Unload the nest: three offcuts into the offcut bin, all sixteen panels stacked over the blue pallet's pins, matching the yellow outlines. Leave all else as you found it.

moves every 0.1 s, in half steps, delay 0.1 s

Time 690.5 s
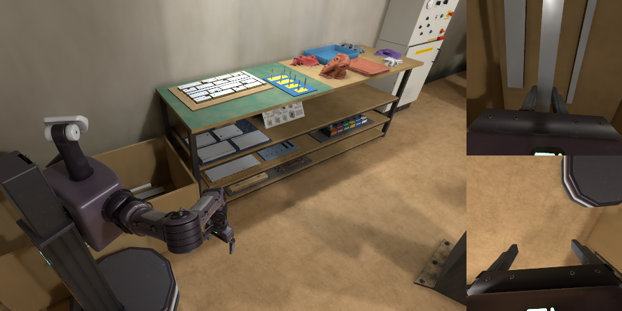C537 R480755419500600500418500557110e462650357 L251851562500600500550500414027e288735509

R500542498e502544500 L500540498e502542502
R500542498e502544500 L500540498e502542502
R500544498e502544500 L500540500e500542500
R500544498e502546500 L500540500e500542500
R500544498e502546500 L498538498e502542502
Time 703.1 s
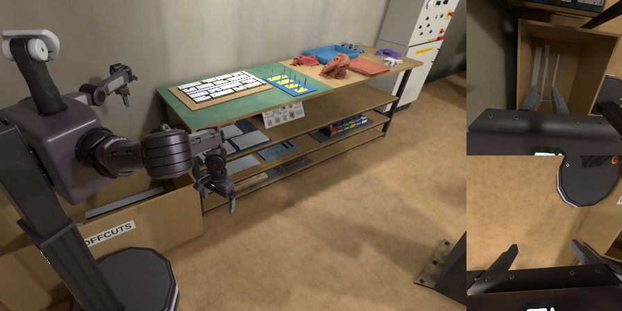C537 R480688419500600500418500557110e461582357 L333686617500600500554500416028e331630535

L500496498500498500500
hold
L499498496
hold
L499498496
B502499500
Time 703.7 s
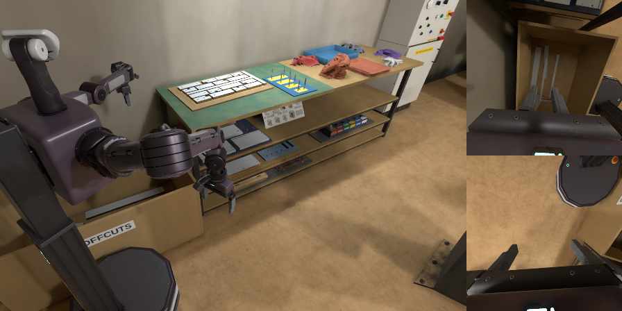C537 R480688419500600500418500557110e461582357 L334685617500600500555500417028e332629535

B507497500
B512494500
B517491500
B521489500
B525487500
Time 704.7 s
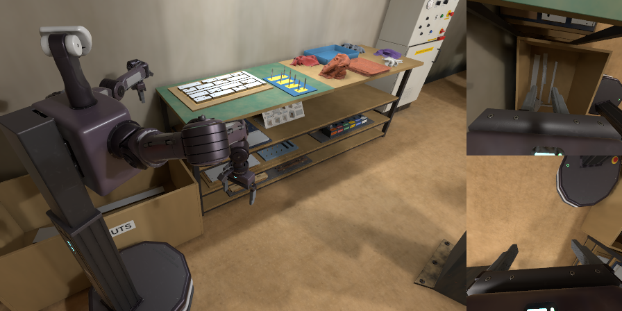C537 R503688432500600500418500557110e487582371 L357685630500600500555500417028e357629549

B546476500
B548475500
B550475500
B552474499
B553473499
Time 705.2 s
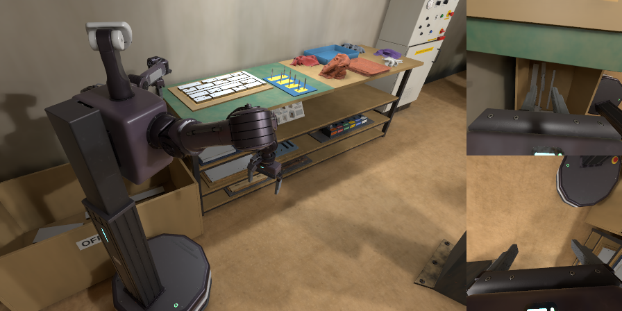C537 R529688446500600500418500557110e513582385 L383685644500600500555500417028e384629563

B554472500
B554473501
B554473500
B554473500
B553473500
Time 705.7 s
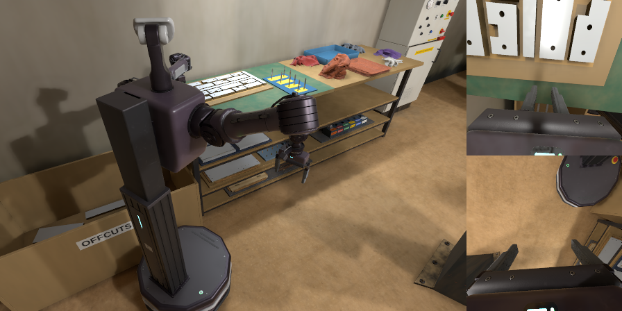C537 R559688461500600500418500557110e542582400 L413685660500600500555500417028e413629579

B551474500
B549475499
B547476500
B545477500
B542479500
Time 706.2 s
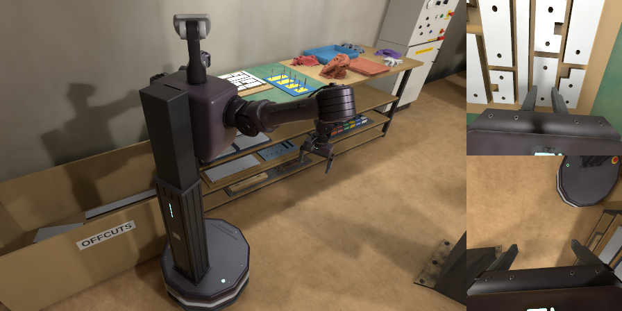C537 R586688476500600500418500557110e569582415 L440685674500600500555500417028e440629593

B539480500
B535482500
B532484500
B527486500
B523488500
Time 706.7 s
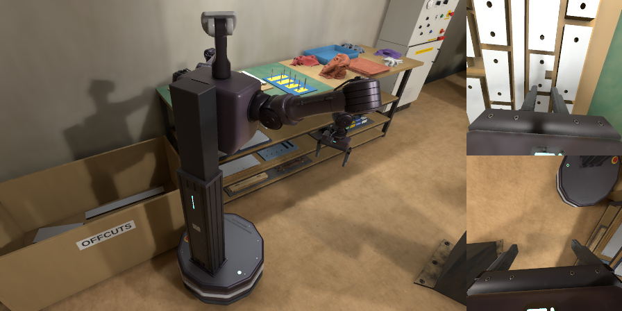C537 R606688486500600500418500557110e587582424 L459685685500600500555500417028e458629603

B519491500
B514493500
B509495500
B505498500
B504500500
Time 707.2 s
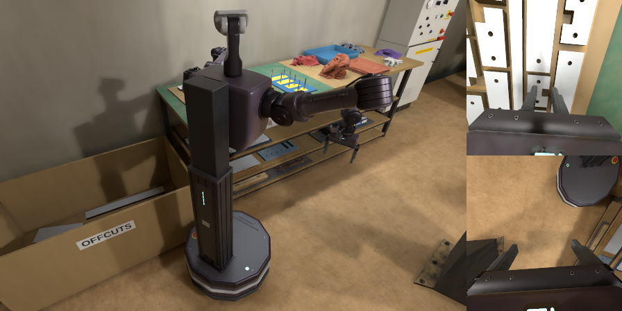C537 R614688491500600500418500557110e594582428 L468685689500600500555500417028e465629607

B510500500
B521500500
B531500500
B538500500
B543500500
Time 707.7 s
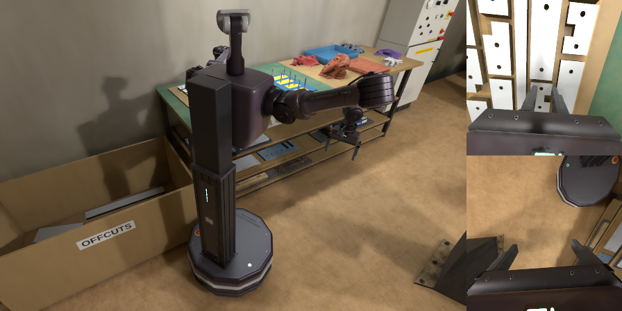C537 R619688499500600500418500557110e602582439 L473685697500600500555500417028e472629617

B546500500
B545500500
B542500500
B536500500
B529500500
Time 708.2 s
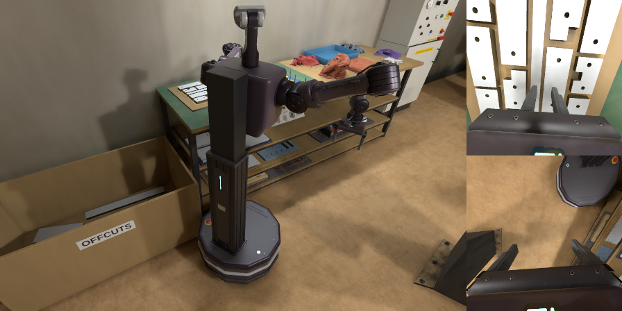C537 R633688519500600500418500557110e614582458 L487685718500600500555500417028e486629636

B520500500
B511500500
hold
hold
hold
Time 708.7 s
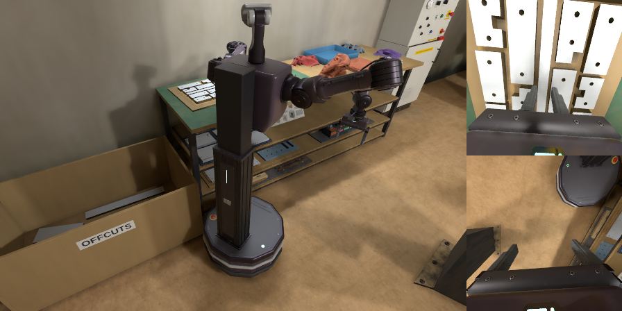C537 R637688525500600500418500557110e617581462 L491685724500600500555500417028e489629641

hold
hold
hold
hold
hold
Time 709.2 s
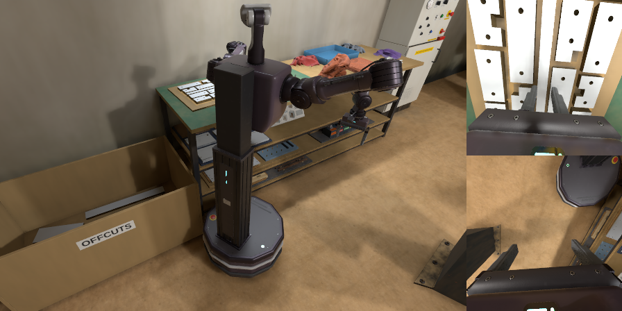C537 R637688525500600500418500557110e618582463 L491685723500600500555500417028e489629641

L490510497507500505500
L484522498517500510500
L482528498519500512500
L482524500517500512500e496560481
L488520498511500507500e494546485
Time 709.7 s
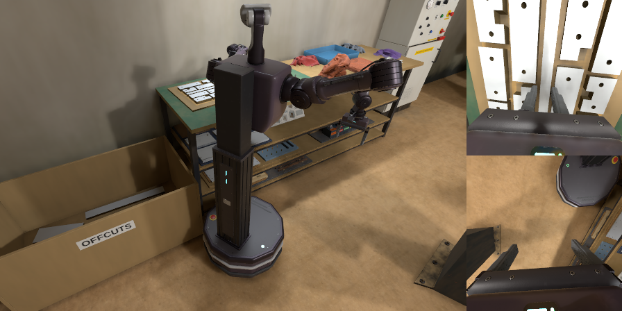C537 R637688525500600500418500557110e618582463 L488689724493599511555514417028e489641638

L495518495e497526492
L499510492e499516494
L503504490e497514496
L503504490e497514496
L503502490e495512495
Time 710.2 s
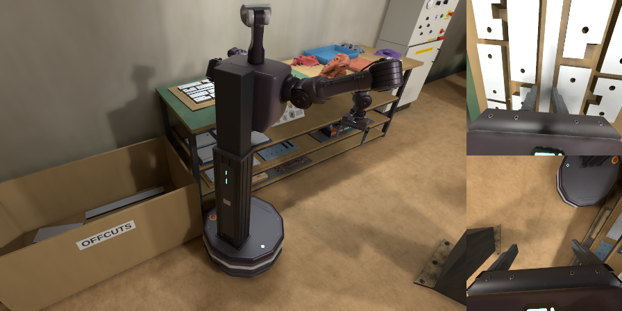C537 R637688525500600500418500557110e618582463 L488692723490598515554518418028e487647636

L501492494e494504499
L500482498498500498500e498494504
L507482507493500495500
L519488512485500490500
L528492516481500488500
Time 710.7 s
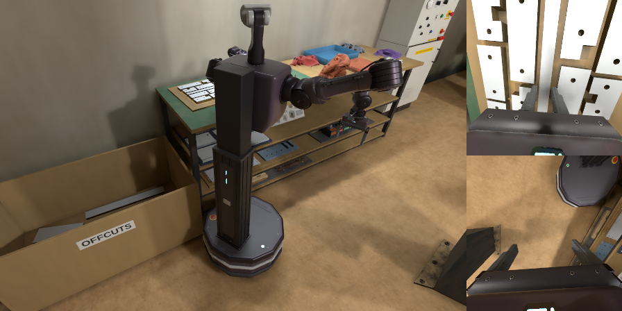C537 R637688525500600500418500557110e618582462 L490690724493599510555513417028e488641638

L528492514483500488500
L517494506491500491500
hold
L499498496500500500500
hold
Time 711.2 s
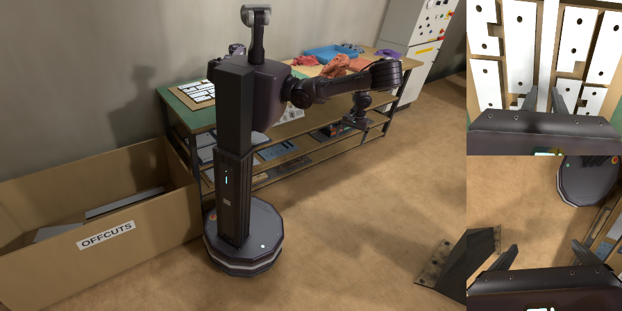C537 R637688525500600500418500557110e618582462 L495689727500600500555500417028e489630641

hold
hold
hold
L497498496
L495498493
hold
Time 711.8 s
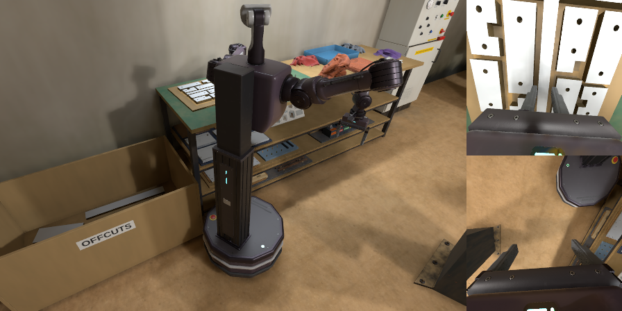C537 R637688525500600500418500557110e618582462 L495689726500600500555500417028e489631641

hold
hold
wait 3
L499502496
L501504496
L501508496
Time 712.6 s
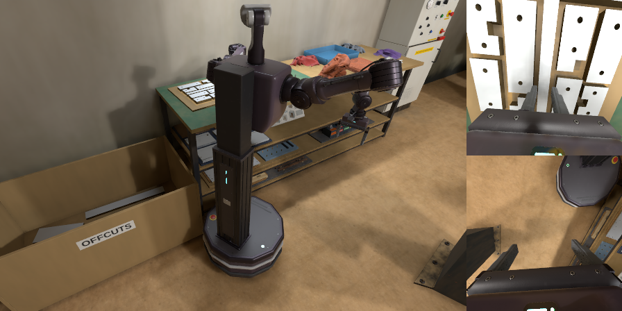C537 R637688525500600500418500557110e618582462 L495690726500600500555500417028e489631641

L501510496
L499514496
L499516496
L499516496
L499516496
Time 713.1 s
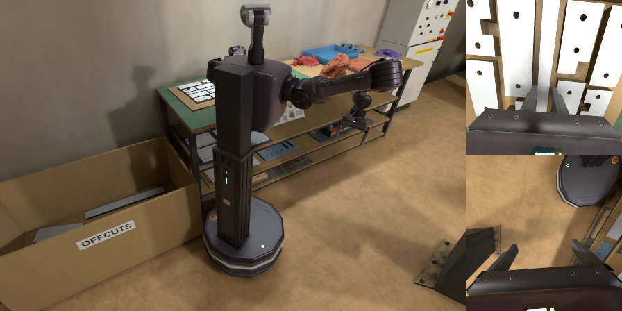C537 R637688525500600500418500557110e618582462 L495694726500600500555500417029e489632640

L498512498e498508498
L499508496e496514498
L497504496e496508499
hold
hold
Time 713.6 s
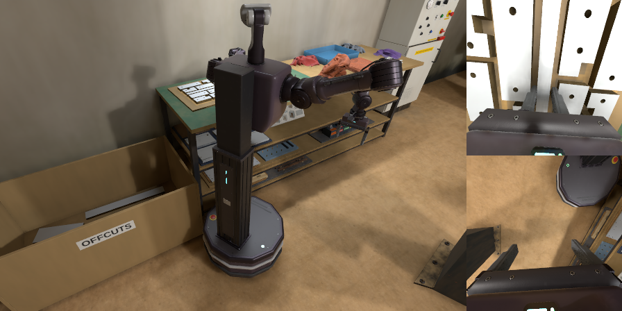C537 R637688525500600500418500557110e618582463 L495697726500600500555500417028e489634640

hold
L499498496500500500472
hold
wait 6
L499486496
L499470496
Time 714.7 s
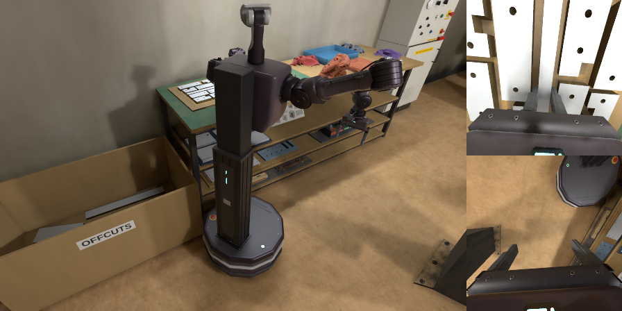C537 R637688525500600500418500557110e618582463 L495697726500600500555500417023e489634640

L499452496
L497442496
L499450494
L499466494
L499484496
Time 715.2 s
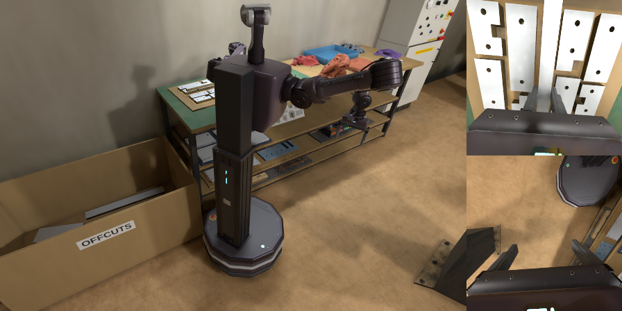C537 R637688525500600500418500557110e618582462 L495685726500600500555500417023e489631641

hold
hold
B496500500
B485501500
B470502500
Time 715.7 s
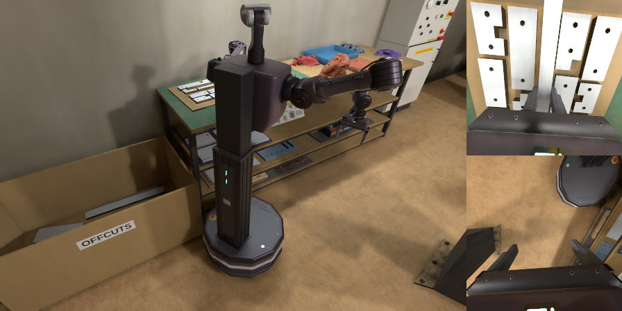C537 R637688525500600500418500557110e616582460 L494685726500600500555500417023e487631639

B457503500
B448503500
B444503501
B446503501
B454503500
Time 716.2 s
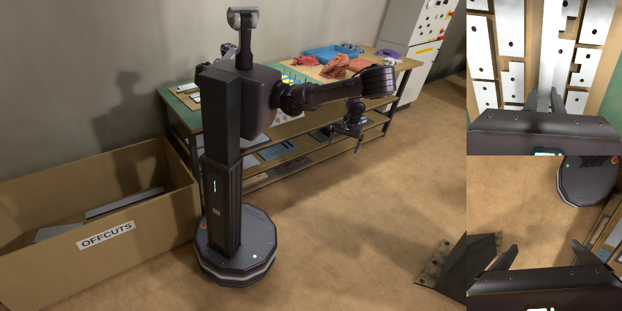C537 R620687503500600500418500557110e599582439 L477684705500600500555500417023e470631617

B465503500
B480502500
B492501500
B493504500
B483509500
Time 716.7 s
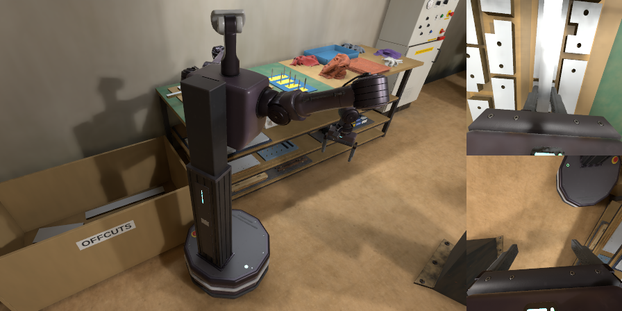C537 R612688493500600500418500557110e592582431 L469685694500600500555500417023e463630609

B470514500
B459519500
B451523500
L493496491500500498500 B446526500
B444528500
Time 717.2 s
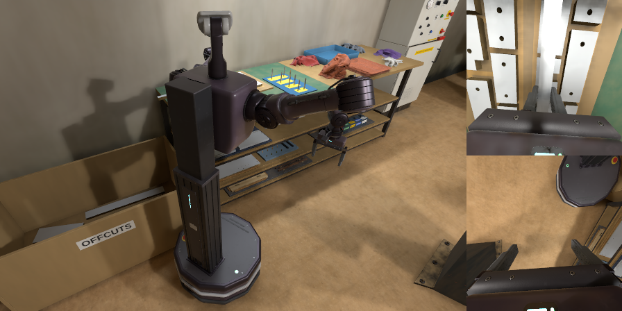C537 R592687482500600500418500557110e569581418 L449684684500600500555500417023e441631596

B443528500
B444527500
B447525500
B453523500
B461519500
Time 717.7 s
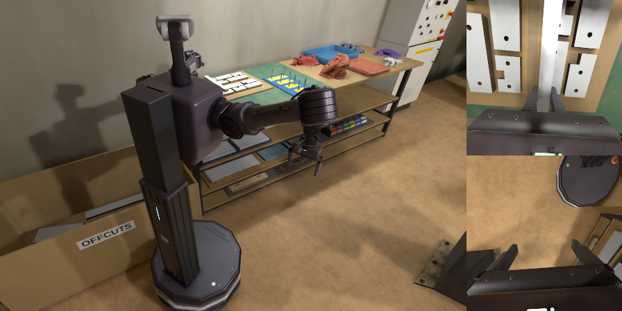C537 R563688466500600500418500557110e541582402 L420684667501600500555500417023e412631580

B470515500
L504498499 B480510500
B491505500
hold
hold
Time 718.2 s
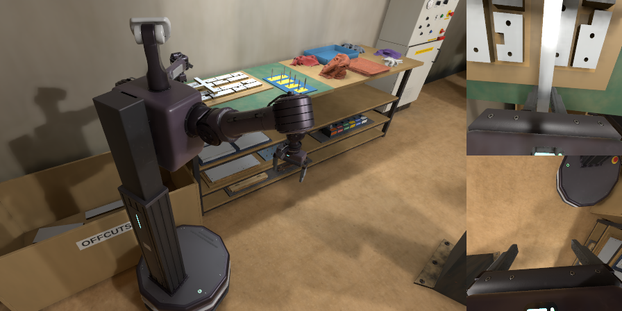C537 R551688460500600500418500557110e532582397 L408684661501600500555500417023e403631575

hold
hold
hold
hold
hold
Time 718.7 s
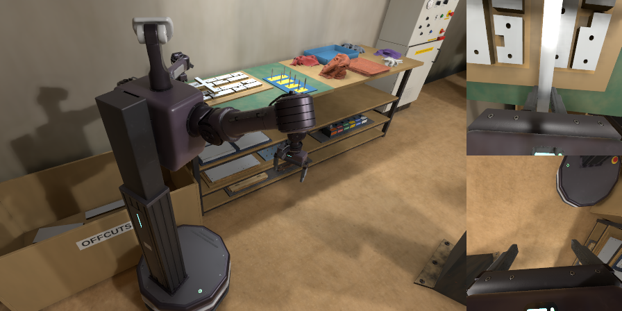C537 R551688460500600500418500557110e532582397 L409684661500600500555500417023e403631575

hold
hold
L480496495
L458496495
L428496493
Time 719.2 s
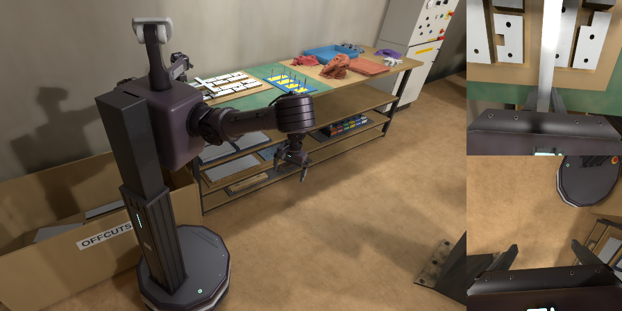C537 R552688460500600500418500557110e532582397 L406684661500600500555500417023e401632575

L406496494500502500500
L392498494
L388498491
L388496491500502500500
L390496492
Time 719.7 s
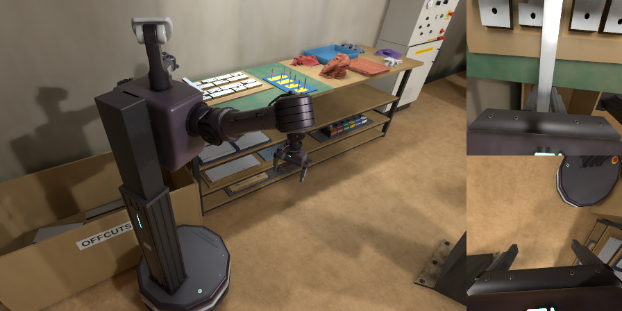C537 R551688460500600500418500557110e532582397 L379685660501600500554500416023e387635576

L391496488
L392496480500500502500
L393496472500502502500
L396496466
L396496462
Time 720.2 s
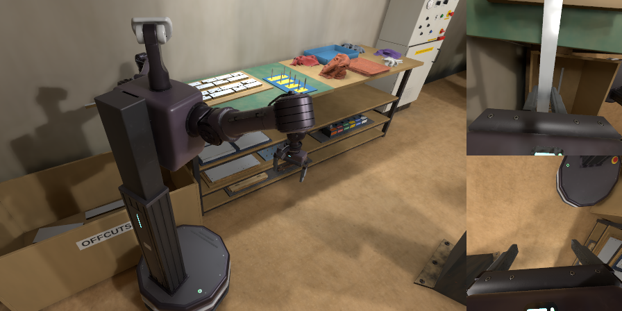C537 R551688460500600500418500557110e532582397 L349685656500600500552500415023e373636574

L396496460500500500500
L398496460500502500500
L400502461
L416528463
L438558464502500502500
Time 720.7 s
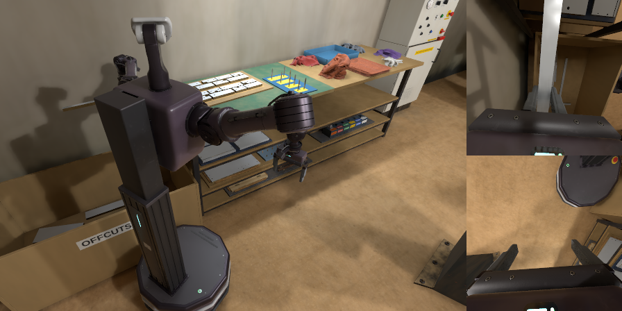C537 R551688460500600500418500557110e532582397 L321686647501600500551499414023e360635571

L466584469
L488598472500500502500
L500604472
L502604470
L504602468
